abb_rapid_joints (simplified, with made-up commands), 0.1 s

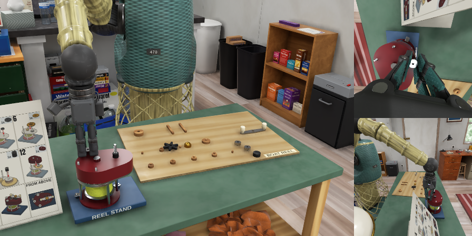R joints 127 6 16 74 -20 -56 97, 913 -154 152, 0 0 -100, -98 -17 0, 16. Torso joints 551. Camera 1755 49 631, -91 3 -42, 3 100 2
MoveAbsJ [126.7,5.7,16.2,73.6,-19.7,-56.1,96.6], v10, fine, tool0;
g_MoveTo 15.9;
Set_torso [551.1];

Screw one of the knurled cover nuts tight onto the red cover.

MoveAbsJ [126.8,5.9,16.7,73.7,-20.3,-56.2,93.8], v20, fine, tool0;
g_MoveTo 7.8;
